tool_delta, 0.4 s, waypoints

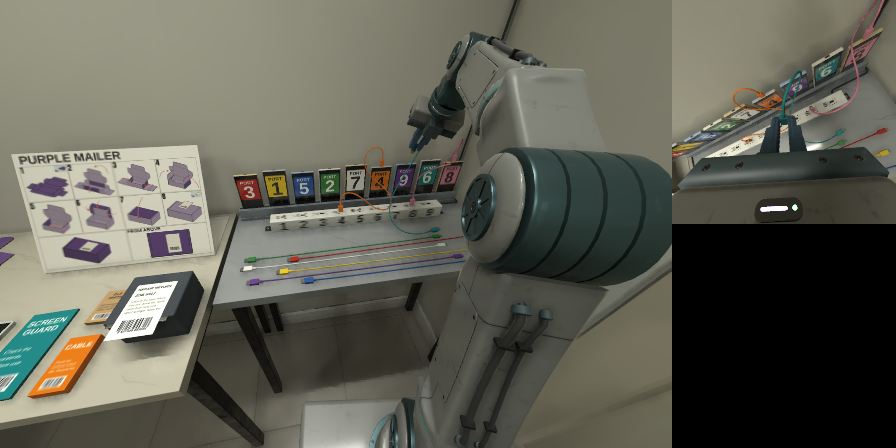R 216 199 605, -10 82 57, 95 25 -18, 11. Head -2 38. Camera 464, 0 61 79, 100 0 0

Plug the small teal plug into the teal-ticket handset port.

R574594508504525465489
